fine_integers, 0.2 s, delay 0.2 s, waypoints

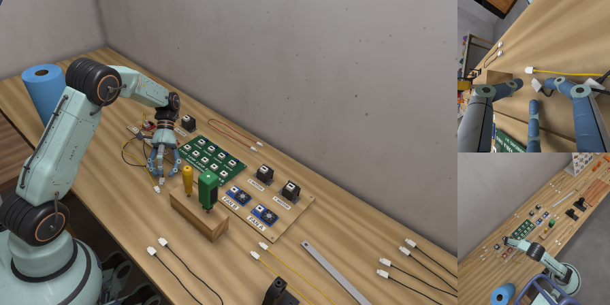R 342 -18 890, -59 -54 -60, 44 41 -80, 42, tips 0 -29 147, 25 15 146, -25 14 146. Base. Camera -56 -659 1679, 55 47 -69, 68 -73 4
34231,-1848,88997,-10167,-23150,11538,4169,0,-2871,14663,2529,1457,14626,-2478,1436,14646,0,0,0

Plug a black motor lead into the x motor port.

33871,-2224,88707,-10173,-23159,11528,4176,0,-2883,14661,2557,1459,14622,-2494,1453,14641,-7,8,1
